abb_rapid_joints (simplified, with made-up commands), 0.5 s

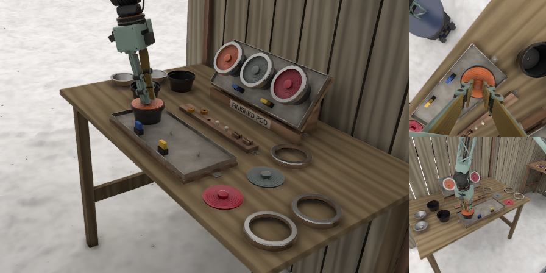R joints -10 50 110 -38 18 101, 785 73 106, 12 -17 -98, 82 58 0, 27. Torso joints 259. Base. Camera 106 -1147 679, 54 70 -46, 81 -59 5
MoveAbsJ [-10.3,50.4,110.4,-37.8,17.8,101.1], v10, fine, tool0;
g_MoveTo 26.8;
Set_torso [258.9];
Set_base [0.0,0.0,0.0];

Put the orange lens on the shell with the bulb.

MoveAbsJ [-10.3,50.6,110.6,-39.3,17.3,102.6], v20, fine, tool0;
g_MoveTo 38.1;
Set_base [-0.1,0.0,0.0];
